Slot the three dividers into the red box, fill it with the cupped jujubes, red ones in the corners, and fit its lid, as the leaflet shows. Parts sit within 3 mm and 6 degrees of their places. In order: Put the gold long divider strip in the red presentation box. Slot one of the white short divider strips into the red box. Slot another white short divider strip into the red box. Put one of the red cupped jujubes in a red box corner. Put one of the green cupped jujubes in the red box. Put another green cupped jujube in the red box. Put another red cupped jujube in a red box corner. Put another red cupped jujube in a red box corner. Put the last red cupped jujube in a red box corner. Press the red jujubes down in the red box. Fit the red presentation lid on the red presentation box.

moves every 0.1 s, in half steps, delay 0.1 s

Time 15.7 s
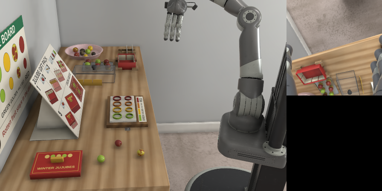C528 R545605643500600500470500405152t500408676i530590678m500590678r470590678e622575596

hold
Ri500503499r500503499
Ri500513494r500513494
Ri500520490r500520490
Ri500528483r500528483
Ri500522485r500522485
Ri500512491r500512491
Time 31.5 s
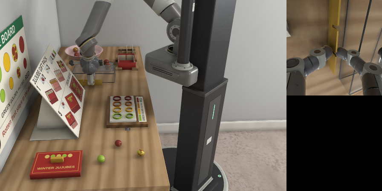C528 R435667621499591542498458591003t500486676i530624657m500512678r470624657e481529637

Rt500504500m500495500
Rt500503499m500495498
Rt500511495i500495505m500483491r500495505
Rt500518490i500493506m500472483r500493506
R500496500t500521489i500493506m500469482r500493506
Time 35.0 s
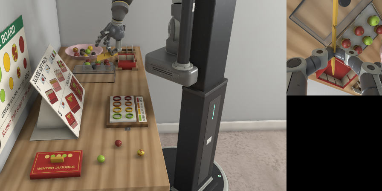C528 R459638656479596519431472566000t500489675i530594676m500508677r470594676e537497630

R531500565496466494500e545516554
R533502569496466494500
R533504569496466494500
R531504567498464492500
R531508567498464492500
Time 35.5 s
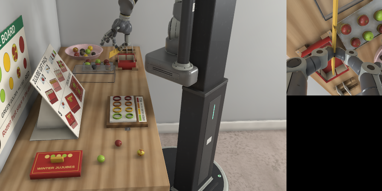C528 R469638676481598507410479538000t500489675i530594676m500508677r470594676e552504648

R531512567500466492500
R529514565500466494500
R527516559500468494500e531542555
R524520551500472494500e522538547
R518518539500478494500
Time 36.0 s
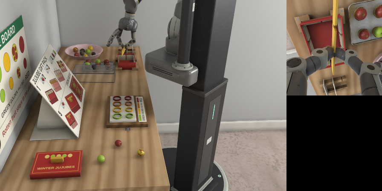C528 R476642691484599501402484511000t500489675i530594676m500508677r470594676e561513661

R509512524502486496500
R505510514502490498500
R506510510502492498500
R506512510500492498500
R505514512500490498500
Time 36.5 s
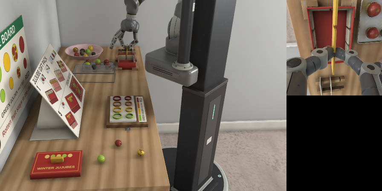C528 R479645697487599499401487499000t500489675i530594676m500508677r470594676e562518667

R504514510502492498500
hold
hold
hold
hold
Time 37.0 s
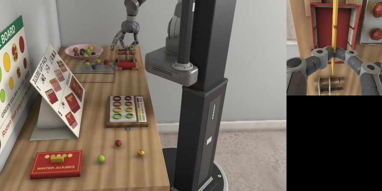C528 R480648698489599499401489494000t500489675i530594676m500508677r470594676e561520669

R494510508496500500500
R491520518494500500500
R489528523494500500500
R491528520494500500500
R493522512
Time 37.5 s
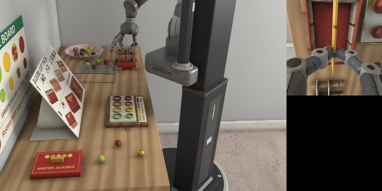C528 R478652702488599495401488495000t500489675i530594676m500508677r470594676e560525673

R498516506
R500508504
R500504504
R500504502504500500500
R500508498508500502500
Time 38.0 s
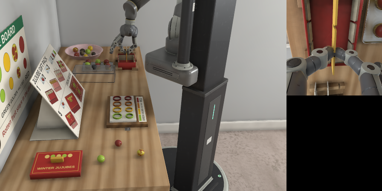C528 R478656704488599494401488495000t500489675i530594676m500508677r470594676e559529677

R500510496
R500512498504500500500
R500520500
R500526498
R500528498
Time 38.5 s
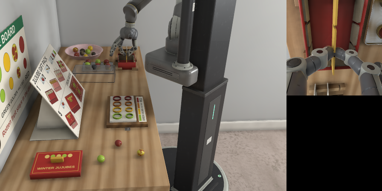C528 R478660703488599499401488494000t500489675i530594676m500508677r470594676e557528676

R498526500
R500522500e501516512
R500514500e502512508
R500508500
R500502500
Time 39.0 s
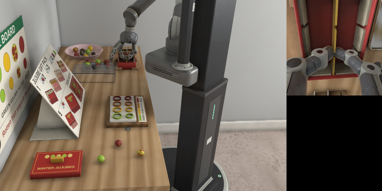C528 R478666703488599499401488494000t500489675i530594676m500508677r470594676e556532680

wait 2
Rt500516492m500477488
Rt500505498m500492497
Rt500499500m500501500
Rt500498500m500502500
Rt500497500m500503500
Rt500496500m500503500
Rt500494500i500514493m500505500r500514493
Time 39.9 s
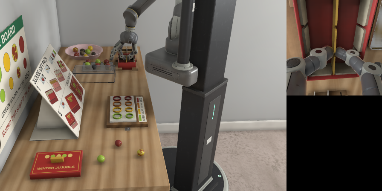C528 R478666703488599499401488494002t500486675i530594676m500511677r470594676e556532680

Rt500496500i500520489r500520489
hold
Rt500499501i500517488m500502501r500517488
R500496500
R500482500i500509493r500509493
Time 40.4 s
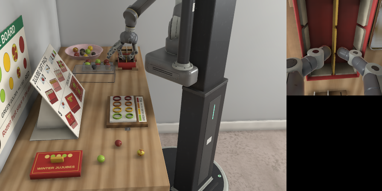C528 R478666703488599499401488494011t500481675i530615665m500516678r470615665e556532680

R500464500t500499500i500505496m500501500r500505496
R504448506
R507438520
R512444549500498500500
R518456579
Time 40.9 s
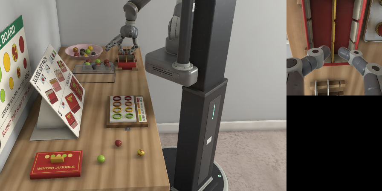C528 R478653707488599499401488494014t500480676i530624657m500517678r470624657e560526674

R523470597500498500500e521526519
R523482601500498500500
R523494597500498500500
R520504587
R515508567502498500500
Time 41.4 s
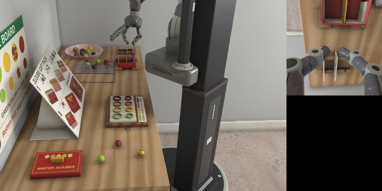C528 R484647730488599498401488492014t500480676i530625657m500518678r470624657e563533679

R510508546
R509508530
R507508524
R505510528
R505512530
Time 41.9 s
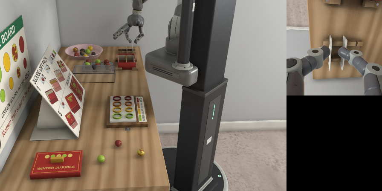C528 R487649743488599499401488491014t500480676i530625657m500518678r470624657e562539684

R505508520
hold
hold
hold
hold
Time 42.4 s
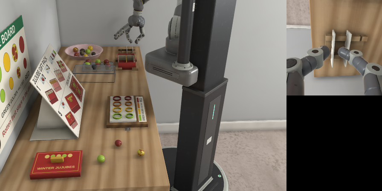C528 R488651747488599499401488491014t500480676i530625657m500518678r470624657e561541685

hold
R498500498
hold
R498498498
hold
hold
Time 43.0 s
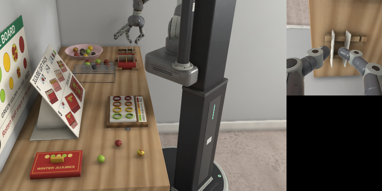C528 R488651747488599499401488491014t500480676i530625657m500518678r470624657e561541685

hold
R496510506e500514508
R492522510500502500500
R492536510
R494542508500502500500
R496540504
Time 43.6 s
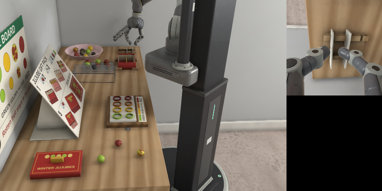C528 R487656748488599499401488492014t500480676i530625657m500518678r470624657e560545687

R498532500
R502526498
R502518500
R502510502
hold
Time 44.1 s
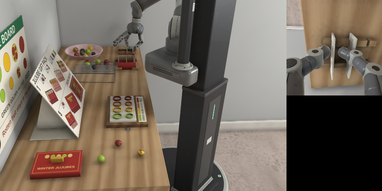C528 R486664749488599499401488492014t500480676i530625657m500518678r470624657e559550690

hold
R500500498t500504500m500495500
Rt500505500
R500500500t500505500m500495500
R498500500t500505500m500494500
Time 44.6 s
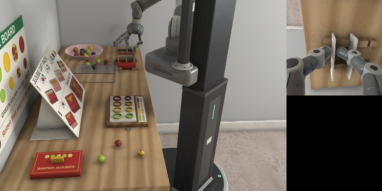C528 R487665749488599499401488492007t500483676i530625657m500514678r470624657e559550690

Rt500505500m500495500
Rt500505500m500495500
Rt500503498m500494497
Rt500511494i500494505m500481490r500494505
Rt500519490i500493506m500470482r500493506
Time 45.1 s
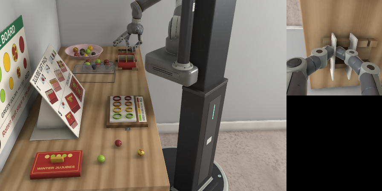C528 R486664749488599499401488492000t500487676i530624657m500509678r470624657e559550690

Rt500521489i500493506m500468481r500493506
R500496500i500492506r500492506
R500486500i500492506r500492506
R500474500i500492506r500492506
R500462498i500492505r500492505
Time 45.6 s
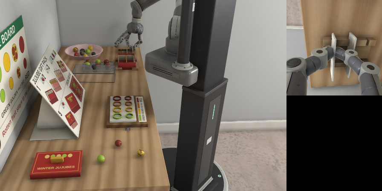C528 R486663749488599499401488492000t500489675i530613667m500508677r470613667e559549690

R500456500i500492505r500492505e508482490
R502458500i500493504r500493504
R502466502i500493504r500493504
R500478500
hold
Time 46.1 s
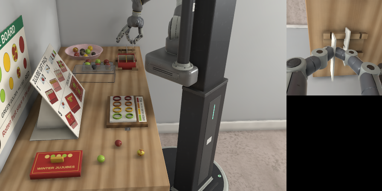C528 R487652749488599499401488492000t500489675i530601674m500508677r470601674e560544686

R498500500i500497501r500497501
hold
R498500498i500497501r500497501
R500496492500494500500i500497501r500497501
R499492486500488500500
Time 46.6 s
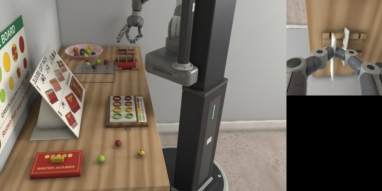C528 R486652749488599499401488492000t500489675i530597675m500508677r470597675e560544687

R501490480500484500500
R503490478500482500500
R501492482500486500500
R499494488500490500500
R497496488500488500500
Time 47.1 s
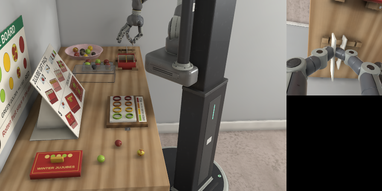C528 R487649744488599498403488478000t500489675i530595676m500508677r470595676e562541685

R497494480498484500500
R499490470498476500500
R500486462500470500500
R500486456500466502500e518488489
R500488454500464502500e518492491
